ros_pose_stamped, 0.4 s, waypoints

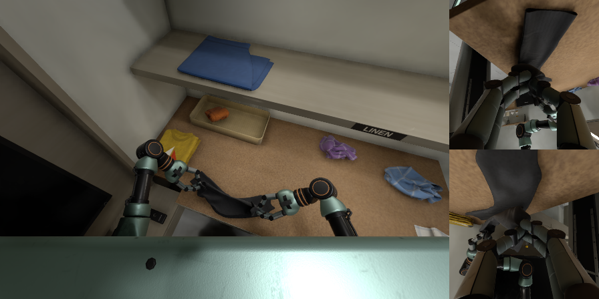R 266 -139 877, -14 77 -63, -93 -32 -19, 0, tips 0 -8 145, 12 2 147, -12 3 147. L 363 118 879, -28 -61 -75, 77 -60 20, 0, tips 0 17 144, 12 3 144, -12 4 144. Base. Head 0 58. Camera 122 -1 1557, 53 0 -85, 0 -100 0
right_pose: {position: {x: 0.2665, y: -0.1388, z: 0.8774}, orientation: {x: -0.757, y: 0.489, z: 0.295, w: 0.316}}
right_gripper: {position: 0.0000}
right_thumb: {thumb_x: 0.0000, thumb_y: -0.0077, thumb_z: 0.1452}
right_index: {index_x: 0.0115, index_y: 0.0018, index_z: 0.1466}
right_middle: {middle_x: -0.0115, middle_y: 0.0028, middle_z: 0.1472}
left_pose: {position: {x: 0.3634, y: 0.1183, z: 0.8786}, orientation: {x: 0.855, y: 0.377, z: -0.268, w: 0.236}}
left_gripper: {position: 0.0000}
left_thumb: {thumb_x: 0.0000, thumb_y: 0.0165, thumb_z: 0.1435}
left_index: {index_x: 0.0115, index_y: 0.0030, index_z: 0.1442}
left_middle: {middle_x: -0.0115, middle_y: 0.0037, middle_z: 0.1443}
base: {forward: 0.0000, left: 0.0000, turn_left: 0.000}
head: {pan: 0.000, tilt: 1.012}

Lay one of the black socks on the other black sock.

right_pose: {position: {x: 0.2689, y: -0.1399, z: 0.8739}, orientation: {x: -0.756, y: 0.491, z: 0.298, w: 0.314}}
right_thumb: {thumb_x: 0.0000, thumb_y: 0.0169, thumb_z: 0.1306}
right_index: {index_x: 0.0115, index_y: -0.0176, index_z: 0.1358}
right_middle: {middle_x: -0.0115, middle_y: -0.0182, middle_z: 0.1355}
left_pose: {position: {x: 0.3654, y: 0.1171, z: 0.8761}, orientation: {x: 0.854, y: 0.376, z: -0.272, w: 0.235}}
left_thumb: {thumb_x: 0.0000, thumb_y: -0.0030, thumb_z: 0.1345}
left_index: {index_x: 0.0115, index_y: 0.0168, index_z: 0.1366}
left_middle: {middle_x: -0.0115, middle_y: 0.0185, middle_z: 0.1355}
